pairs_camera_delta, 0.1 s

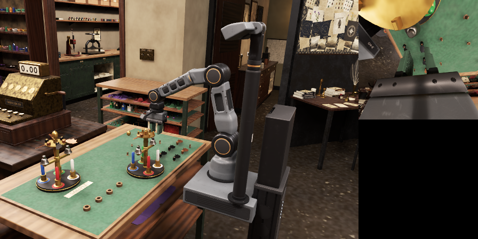R -119 58 1575, -5 95 30, -90 -17 41, 28. Base. Camera 731, 4 -95 -30

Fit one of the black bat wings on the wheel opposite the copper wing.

position x=+6 y=+38 z=+35 rotation rx=+0.5 ry=+0.5 rz=+0.1
